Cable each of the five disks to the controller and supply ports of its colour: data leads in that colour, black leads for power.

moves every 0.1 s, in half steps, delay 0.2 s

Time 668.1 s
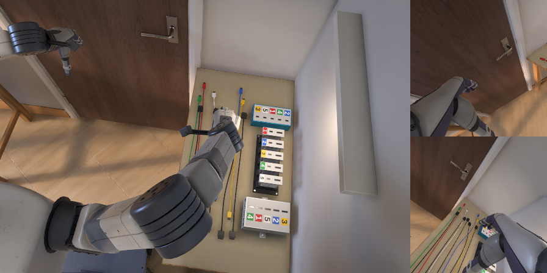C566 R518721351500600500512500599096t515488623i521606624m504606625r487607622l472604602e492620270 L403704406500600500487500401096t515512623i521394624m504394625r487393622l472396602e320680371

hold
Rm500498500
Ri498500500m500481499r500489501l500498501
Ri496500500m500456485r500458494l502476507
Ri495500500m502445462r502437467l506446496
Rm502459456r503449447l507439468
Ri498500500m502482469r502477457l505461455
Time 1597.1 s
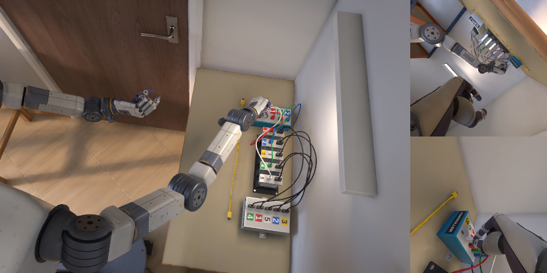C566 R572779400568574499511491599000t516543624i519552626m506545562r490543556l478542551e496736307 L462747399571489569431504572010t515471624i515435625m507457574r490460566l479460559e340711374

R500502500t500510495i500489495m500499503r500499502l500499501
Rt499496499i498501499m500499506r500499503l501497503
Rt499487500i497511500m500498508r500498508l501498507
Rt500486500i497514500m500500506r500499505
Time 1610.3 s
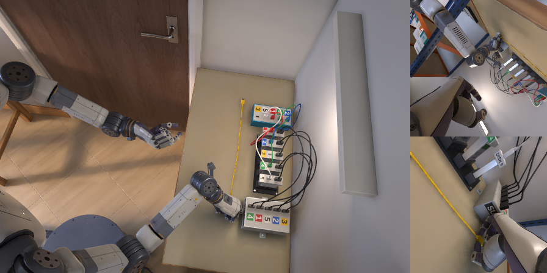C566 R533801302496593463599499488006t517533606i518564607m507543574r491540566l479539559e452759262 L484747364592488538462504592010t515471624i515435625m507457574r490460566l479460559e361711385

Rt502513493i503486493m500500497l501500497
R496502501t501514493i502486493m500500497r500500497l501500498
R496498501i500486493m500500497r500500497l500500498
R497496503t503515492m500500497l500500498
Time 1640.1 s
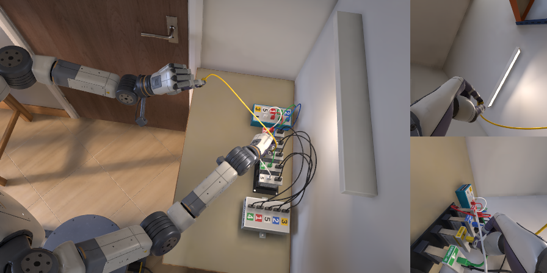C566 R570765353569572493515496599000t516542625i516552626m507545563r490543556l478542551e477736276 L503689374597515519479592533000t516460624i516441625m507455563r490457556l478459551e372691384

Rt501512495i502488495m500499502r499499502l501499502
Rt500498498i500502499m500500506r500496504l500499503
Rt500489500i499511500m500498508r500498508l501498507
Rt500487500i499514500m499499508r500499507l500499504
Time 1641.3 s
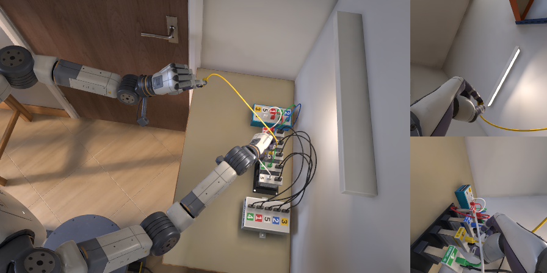C566 R567762353569572493515496599010t515528624i515565625m506543574r490540566l479539561e475738276 L504689374597515519479592533000t516461624i516442625m507455563r490457556l478459551e372691384

R419436480l500500499 L499514503507498502500
R393454469 L498532505513498501500
R376468469498496507500 L498558511527496502500
R375466482497488514500t500496500i500504500 L498582516537494503500
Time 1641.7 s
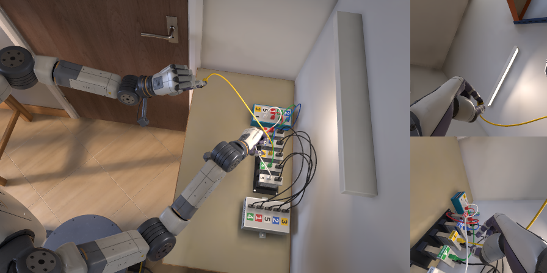C566 R552749350569572493515496599010t515528624i515565625m506543574r490540566l479539560e470745271 L504691375597515521478590537000t515461624i516442625m507455563r490457556l478459551e372691384

R390454509495480526500 L499598520549492505500
R406440534492472533500i500504500e511472550 L497608520555492504500
R423430556489468539500e522446579 L496608519557492504500
R430428568487464539500 L496606517559492503500
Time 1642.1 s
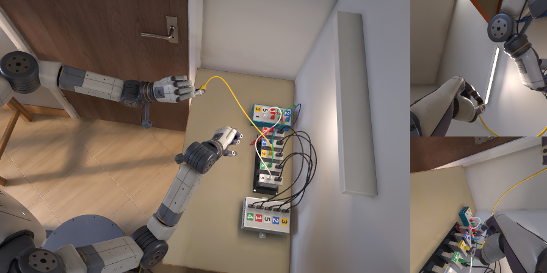C566 R529740351559581499503500600016t515525624i515569625m506543574r490540566l479539560e468747272 L503709379595508530474574562000t515461624i516442625m507455563r490457556l478459551e373696382

R434430579487466537500 L495600515562492504500
R433438586484468536500e522406590 L494592513561492502500
R431446593481470535500e525394580 L494584511561492502500
R436458594482470531500e529386564 L494576507560492500500
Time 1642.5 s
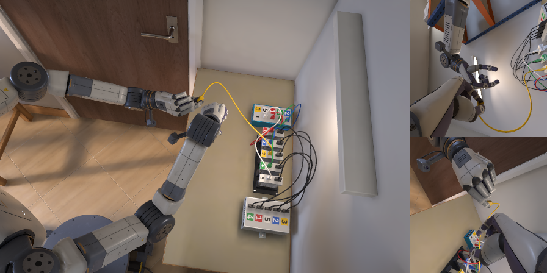C566 R515728366536593502479506598017t515525624i515569625m506543574r490540566l479539560e473731290 L502729382593495536470542586000t515461624i516442625m507455563r490457556l478459551e377703378

R447484585482474526500e518398551 L493560505556494500500
R460512569486480520500e509420539 L494546502547496499500
R478532543492488512500e505458518 L496530501534498500500
R495538519496494506500e505488496 L497522499524498501500
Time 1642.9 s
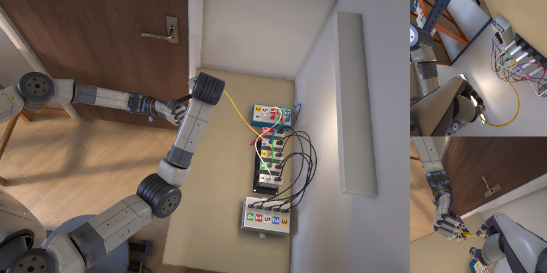C566 R503724383518598494460513591017t515525624i515569625m506543574r490540566l479539560e476711301 L501741383592480535466507594000t515461624i516442625m507455563r490457556l478459551e379709375

R503530503e507502491 L499510498513498501500
hold
Lt502484494i502514494
hold
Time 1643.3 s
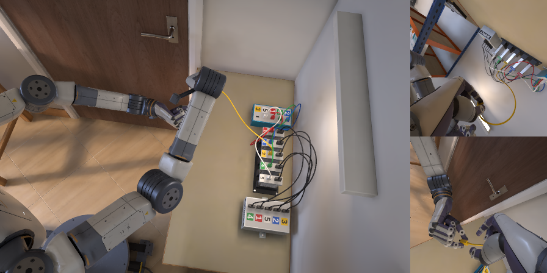C566 R502729385516598492457514589017t515525624i515569625m506543574r490540566l479539560e478709301 L500744383591477533465496594000t515461624i516442625m507455563r490457556l478459551e379710374

hold
hold
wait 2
R502512499504504500500
R503522497507508502500
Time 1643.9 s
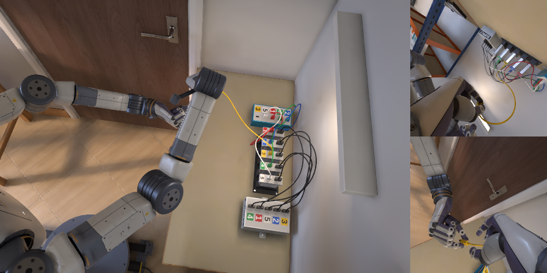C566 R502729385516599493457513589017t515525624i515569625m506543574r490540566l479539560e478709301 L500744383591477533465496594000t515460624i516442624m507455563r490457556l478459551e379710374

R506534493508508503500
R509536495507508502500t500506500i500496500
R506534498
R502524499i500496500
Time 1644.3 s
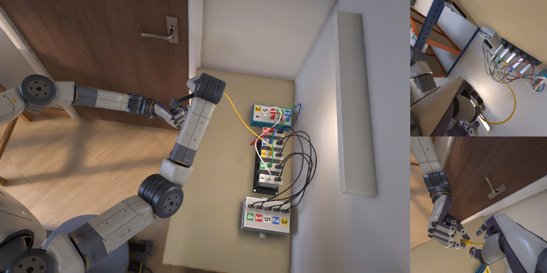C566 R503734385514599496461509592017t515525624i515569625m506543574r490540566l479539560e478715297 L500744383591477533465496594000t515460624i516442624m507455563r490457556l478459551e379710374

R500512500i500496500
Rt500503499i500498499l500500499
R500500500501500502500t500508498i500493498m500500498r500500498l500500498
Rt500504500i500497500m500500501r500499500l500500499
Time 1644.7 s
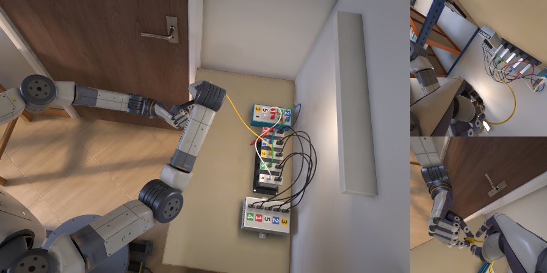C566 R504738384514599497463508592008t515530624i516564625m506543574r490540566l479539560e477717296 L500744383591477533465496594000t515460624i516442624m507455563r490457556l478459551e379710374

Ri500499501r500500501
R500500500t500501501i500500501r500500501l500500501
Rt500503500i500497500
Rt500504500i500496500
